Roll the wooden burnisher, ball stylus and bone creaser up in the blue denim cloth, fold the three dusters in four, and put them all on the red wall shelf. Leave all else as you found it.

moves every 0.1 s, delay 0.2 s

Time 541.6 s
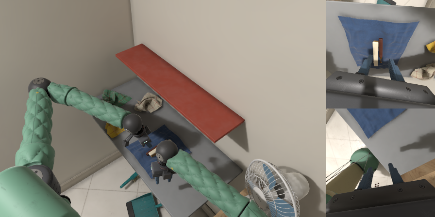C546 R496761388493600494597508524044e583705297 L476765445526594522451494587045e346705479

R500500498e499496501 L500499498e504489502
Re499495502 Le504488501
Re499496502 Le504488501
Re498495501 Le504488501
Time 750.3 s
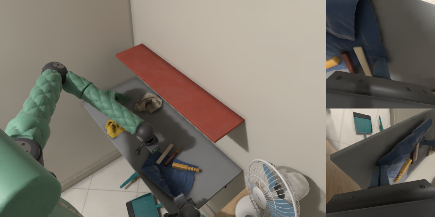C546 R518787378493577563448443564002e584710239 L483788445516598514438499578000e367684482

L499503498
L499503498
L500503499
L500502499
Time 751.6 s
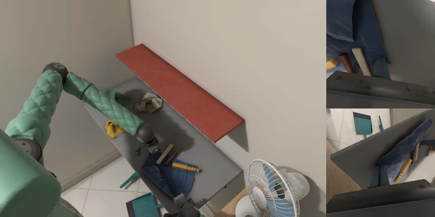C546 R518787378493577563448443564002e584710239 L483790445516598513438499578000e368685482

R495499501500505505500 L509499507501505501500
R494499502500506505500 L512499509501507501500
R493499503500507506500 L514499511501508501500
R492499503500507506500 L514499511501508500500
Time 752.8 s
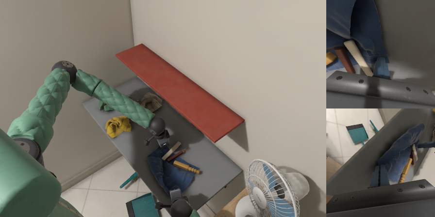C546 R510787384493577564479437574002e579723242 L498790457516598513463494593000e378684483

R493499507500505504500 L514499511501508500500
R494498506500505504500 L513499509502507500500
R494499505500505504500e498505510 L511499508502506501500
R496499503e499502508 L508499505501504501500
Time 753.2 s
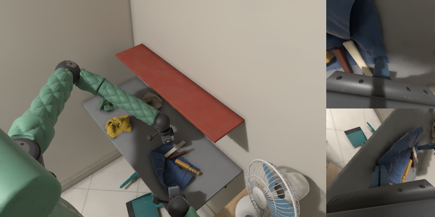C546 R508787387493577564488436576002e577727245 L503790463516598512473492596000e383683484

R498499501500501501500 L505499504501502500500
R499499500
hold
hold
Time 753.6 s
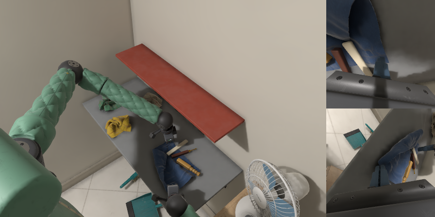C546 R506788389493577564493436576002e576729247 L506790465516598513479491597000e386683484

hold
hold
hold
hold
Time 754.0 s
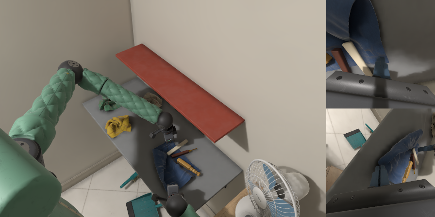C546 R506788389493577564493436576002e576729248 L506790465516598513479491597000e386683484

R499498498 L499497499
R498498497 L499495499500499500500
R497499496500501500500 L498491499499498499500
R497499496 L496488499498497499500e498494501
R496499495 L492487499495496498500
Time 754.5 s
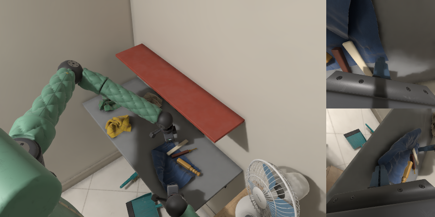C546 R506788388493577564493436577002e576729247 L506789465516598513478491597000e385683484

R495499494 L489489499491494497500
R494499494 L486492499488493496500
R495499495500500500510 L485493498487493496500
R496499495500500500504 L483494497485493496500
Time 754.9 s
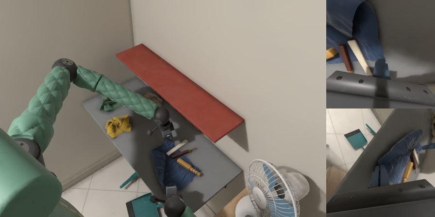C546 R504788387493577564493436577002e575730246 L503785465519598505471501596000e379681484

R497499495500500500507 L483494497485494495500
R498498495 L483494498485493495500
R499497496500500500519 L484494497485493495500
R500495495499499499500 L485496496485494496500
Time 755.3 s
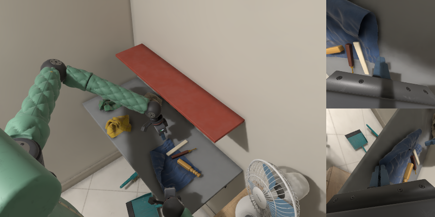C546 R503788385493577564493436577003e575731245 L496783464526596487463523590000e367681483

R501493494498498498500 L484498495485495496500
R502490492498497496500 L485501493485495496500
R502488491498497495505 L485503490484495496500
R503487490498497495500 L485505489484496497500
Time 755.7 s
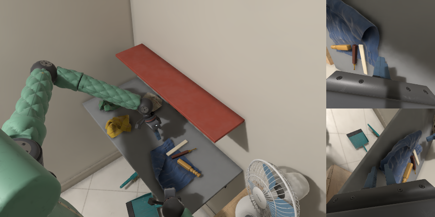C546 R503786383494578562490438578022e576729245 L489782463534589469457544579000e356681481

R503487490498496496503 L486505489485496497500e492507497
R503488491498496496500 L488504490486497497500e496506498
R502489492498497496500 L489503491487497497500
R501492494 L492503493491498498500
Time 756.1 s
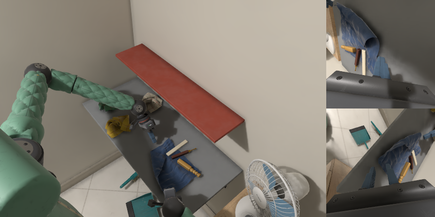C546 R505781380496580560482441579030e578724245 L484785459541578453455562564000e349684478

R501495497499499499500 L495501496495499499500
hold
hold
R499499498
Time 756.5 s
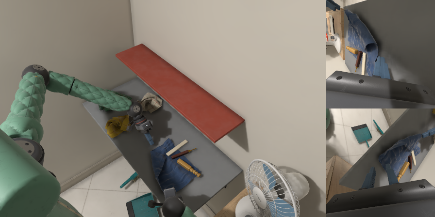C546 R505778378497581558478443579030e580720245 L481786457544571445456570555000e347685477

hold
hold
hold
R500499499500500499500 L501499497
R500498499 L502499495
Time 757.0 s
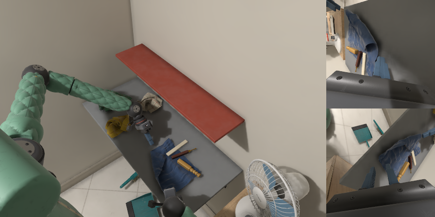C546 R505778378497582558478443579030e580720245 L481786457544571445456570555000e346685477

R500497499 L505499490
R500496499 L507500486500499499500
R501495499 L509501483
R501494499499500499500 L509501482
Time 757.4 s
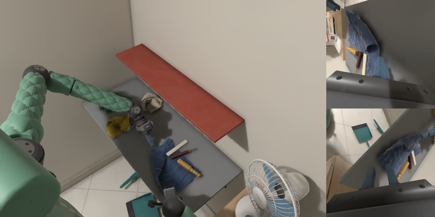C546 R505778378498582558478443579030e580720245 L482786455544571445456571555000e347685478

R501494498 L509500482
R500495499 L507499482
R501495499 L506499483
R501494499499500499500 L506498483
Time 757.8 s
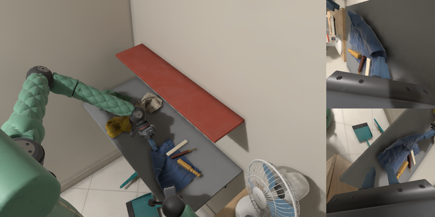C546 R506776378498582557477444580030e581718246 L486787448545571445456571555000e350687478

R501494498 L505497483e512501503
R500495498e503493505 L503495485500499499500
R501495498 L500491487501498498500
R501494499 L495488488502497498500
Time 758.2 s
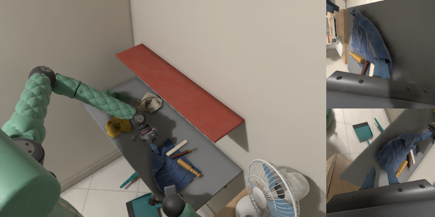C546 R506774378499583556477445580030e582717247 L489787441545570445456571555000e353688479

R500494499499500499500 L490485489504496497500
R500494499 L487485490505496497500
R501495499 L483487492506496499500
R502495498 L479490492506496500500
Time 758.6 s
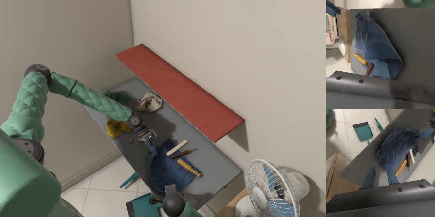C546 R507772378500583555476446581030e582715247 L486782437550571450456570555000e349685478

R501495498499500499500 L476494492507496501500
R501495499 L474497492508497501500
R500495499 L474502492508498503500
R501495499 L473506492508498504500
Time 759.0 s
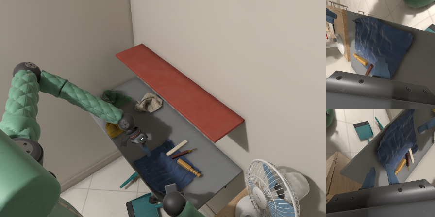C546 R507771378501584555476447581030e583713248 L477779434553575460452565559000e339680476

R501494499499500499500 L474508492509499504500
R502494499 L473509493509499505500
R501494499 L476508494509499506500
R501495498 L477505496508499506500
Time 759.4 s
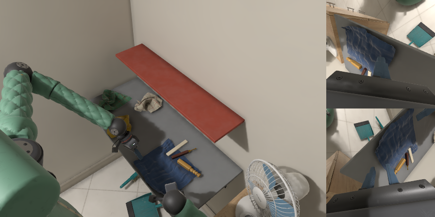C546 R508769378501584554475448582030e583712249 L466782431549582471448554566000e332678473

R501495498499500499500 L482497499508500507500
R501495498 L487489504509501509500
R501495499 L493482508509501509500
R501495499 L496479510508501509500
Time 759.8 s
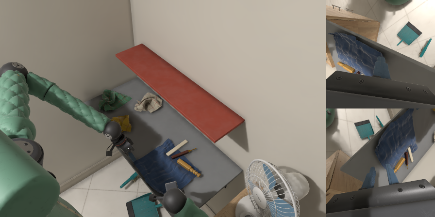C546 R508767378502585553475449582030e584711249 L458783431541589482443541571000e328677471

L498482507506501506500
R500497499 L499488504504500504500
hold
L500497500
